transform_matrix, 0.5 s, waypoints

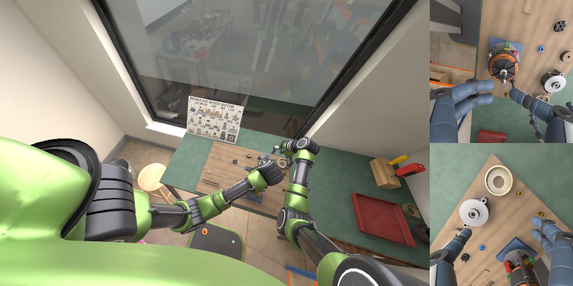R 620 -238 164, -3 -3 -100, -71 -71 4, 101, tips 0 -60 146, 12 58 147, -12 59 146. L 433 -131 227, 0 -13 -99, 99 13 -2, 22, tips 0 20 130, 12 -19 130, -12 -19 131. Base. Camera 103 20 947, 54 17 -82, 29 -96 0
right matrix: 0.706 -0.707 -0.026 0.620 -0.708 -0.706 -0.025 -0.238 0.000 0.036 -0.999 0.164; gripper: 0.101; thumb: 0.000 -0.060 0.146; index: 0.012 0.058 0.147; middle: -0.012 0.059 0.146
left matrix: -0.129 0.992 -0.004 0.433 0.984 0.128 -0.127 -0.131 -0.125 -0.020 -0.992 0.227; gripper: 0.022; thumb: 0.000 0.020 0.130; index: 0.012 -0.019 0.130; middle: -0.012 -0.019 0.131
base: 0.000 0.000 0.000

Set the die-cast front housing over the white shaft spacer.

right matrix: 0.706 -0.707 -0.026 0.620 -0.708 -0.706 -0.026 -0.238 0.000 0.037 -0.999 0.164; index: 0.012 0.059 0.147; middle: -0.012 0.059 0.147
left matrix: -0.130 0.991 -0.014 0.442 0.988 0.129 -0.085 -0.011 -0.082 -0.025 -0.996 0.225; gripper: 0.032; thumb: 0.000 0.025 0.130; index: 0.012 -0.024 0.130; middle: -0.012 -0.024 0.131
